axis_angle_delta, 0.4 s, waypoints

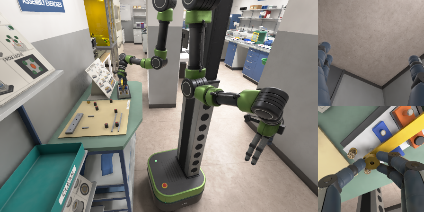R 373 -439 100, -1 0 -100, -58 -81 1, 16, tips 0 -17 145, 12 17 146, -12 16 146. L -59 576 209, -4 6 -100, -95 -33 2, 126, tips 0 75 145, 12 -74 147, -12 -74 147. Base. Camera 447 871 649, -26 -82 -51, -96 29 2

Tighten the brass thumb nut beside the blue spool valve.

right position: 0.1 0.0 0.1; rotation: 0.00 -0.01 -1.00 56.9; gripper: 0.1; thumb: 0.0 1.8 -0.8; index: 0.0 -1.3 -0.4; middle: 0.0 -1.2 -0.4
left position: 0.0 0.0 0.0; rotation: -0.78 0.63 0.01 0.2
base: 0.0 0.0 0.0
